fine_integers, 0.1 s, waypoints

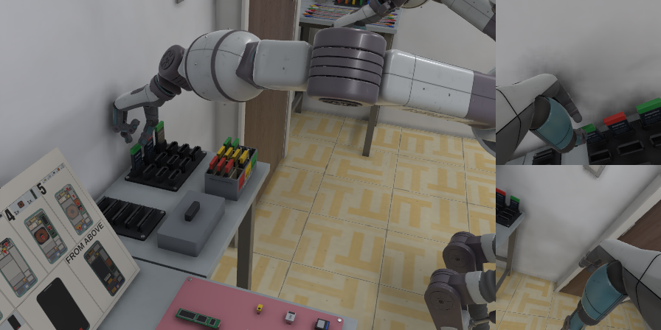R 601 -5 240, 0 0 -100, 100 0 0, 119, tips 21 -14 152, 30 130 154, 6 130 155. L 917 535 114, 9 4 -100, -90 -42 -10, 5, tips 22 -40 153, 24 -77 155, 9 -55 93. Base. Camera 84 1313 738, 45 -72 -53, -83 -55 4
60107,-486,24005,-22220,-22196,11,11900,2126,-1355,15192,2996,12957,15361,572,13025,15452,91702,53490,11385,-25750,16519,-869,487,2150,-4032,15259,2370,-7667,15465,854,-5451,9309,0,0,0

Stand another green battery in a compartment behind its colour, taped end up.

60108,-488,24002,-22222,-22194,12,11900,2125,-1353,15192,2996,12954,15362,572,13023,15453,91838,53529,10985,-25753,16519,-869,446,2122,-4050,15263,2346,-7586,15457,841,-5454,9177,57,120,1
